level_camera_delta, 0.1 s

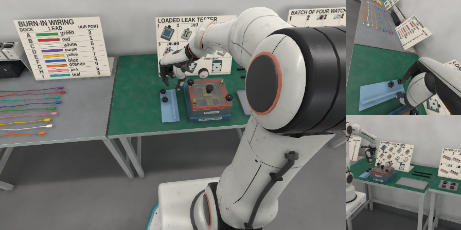R -2 545 567, 1 100 -1, -81 2 59, 19, tips 21 38 176, 22 95 178, 9 62 106, -14 57 93, -30 56 84. Base. Head -6 54. Camera 673, 0 81 59, 100 0 0

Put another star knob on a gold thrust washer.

R472534507500482502499t500500500i500500500m500500500r500500500l500500500 B500500500 E500500
